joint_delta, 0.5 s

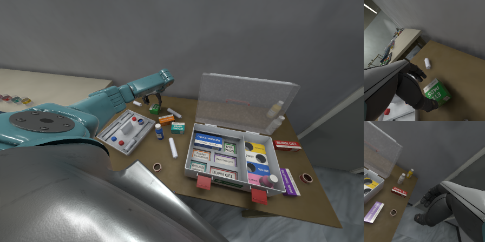R joints 81 61 -46 91 80 -83 10, 551 -361 346, -5 8 -100, 96 27 -3, 31, tips 15 24 125, 21 70 125, 4 70 125. L joints 52 50 -45 68 31 -105 119, 476 544 74, -1 0 -100, 42 -91 0, 65, tips 15 -7 125, 21 -87 125, 4 -87 125. Torso joints 302. Base. Camera 131 47 592, 50 39 -77, 62 -79 0

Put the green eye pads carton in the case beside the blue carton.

Rt500500500i500500500m500500500 L480482496470485539511506t500503500i500497500m500497500 B500500500
